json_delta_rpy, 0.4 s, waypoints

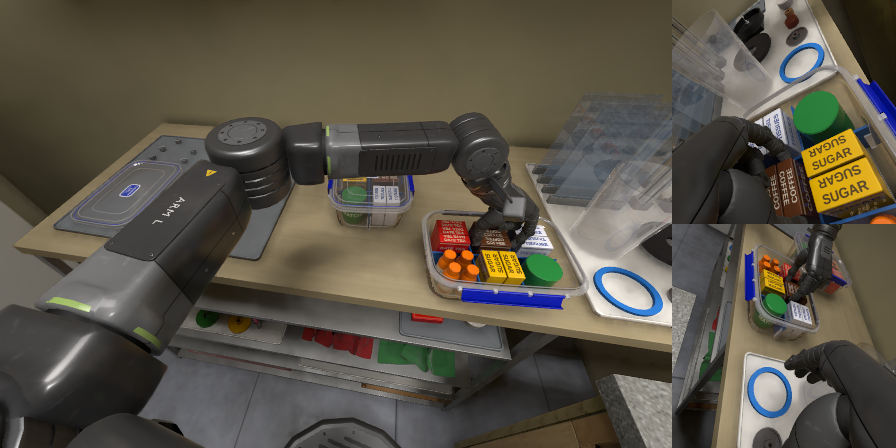R 459 -480 1021, 0 1 -100, 26 97 1, 96, tips 15 -12 123, 21 106 124, 4 106 125, -13 107 122, -28 104 102. L 514 -136 929, -1 1 -100, -39 92 2, 32, tips 12 -15 125, 22 -81 126, 6 -43 74, -10 -40 66, -21 -39 60. Base. Head 19 43. Camera 110 24 1338, 63 25 -73, 33 -94 -3

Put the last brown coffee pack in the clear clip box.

{"right": {"position": {"x": 0.3, "y": 0.3, "z": 0.1}, "thumb": {"thumb_x": -0.1, "thumb_y": 0.1, "thumb_z": 0.0}, "index": {"index_x": 0.0, "index_y": -0.1, "index_z": 0.0}}, "left": {"position": {"x": 0.1, "y": 0.1, "z": -1.0}, "grip": 0.37, "thumb": {"thumb_x": -0.2, "thumb_y": 2.8, "thumb_z": 0.0}, "index": {"index_x": 0.6, "index_y": -2.2, "index_z": 0.0}, "middle": {"middle_x": 0.0, "middle_y": -0.5, "middle_z": 0.0}, "ring": {"ring_x": 0.1, "ring_y": -0.2, "ring_z": -0.5}, "little": {"little_x": 0.2, "little_y": -0.1, "little_z": 0.0}}, "base": {"forward": 0.1, "left": 0.2, "turn_left": 0.0}}
